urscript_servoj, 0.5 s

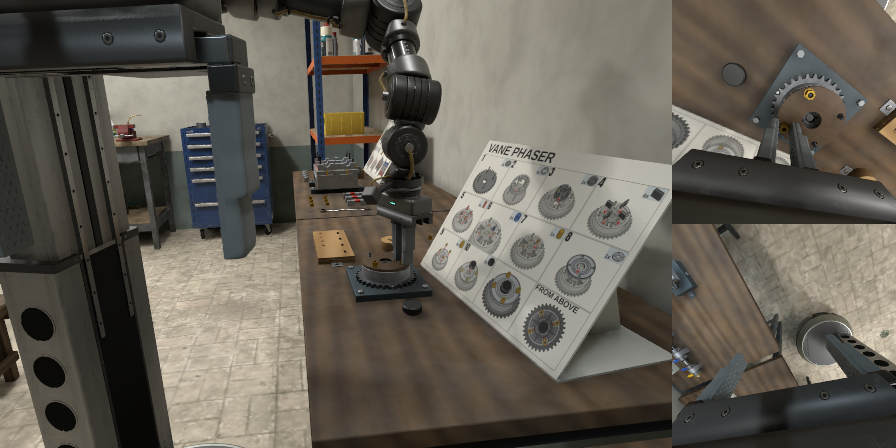R joints 121 73 -133 130 -75 -1 -131, 349 -451 296, 0 0 -100, -100 -9 0, 110. L joints 80 12 -128 89 -49 -10 -154, 467 142 68, 0 0 -100, -63 78 0, 16. Torso joints 888. Base. Camera 493 -627 352, -19 94 -27, 98 19 -3
servoj([2.1138, 1.2721, -2.3142, 2.2695, -1.3052, -0.0186, -2.2931]) # right
rq_move(0) # right
servoj([1.3885, 0.2120, -2.2372, 1.5599, -0.8631, -0.1731, -2.6894]) # left
rq_move(218) # left
set_torso([0.888])
set_base([0.000, 0.000, 0.0000])

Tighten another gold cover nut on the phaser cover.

servoj([1.2637, 0.2856, -1.9836, 1.5235, -1.0588, -0.2720, -1.6067]) # left
set_base([0.000, 0.000, 0.0003])
